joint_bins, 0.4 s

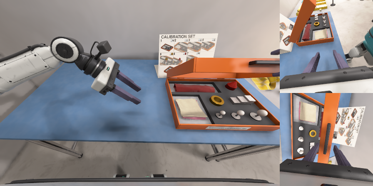R joints 102 94 -63 116 91 -90 -67, 426 -459 311, 62 -1 -78, 78 -2 62, 63. L joints 80 47 -71 115 107 -62 -27, 404 11 178, -1 -71 -71, -100 2 0, 59. Torso joints 344. Base. Head 0 48. Camera 149 0 471, 67 0 -74, 0 -100 0

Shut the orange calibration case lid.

129 125 130 126 128 124 129 120 128 128 128 128 128 128 128 117 128 128 128 128 128 128
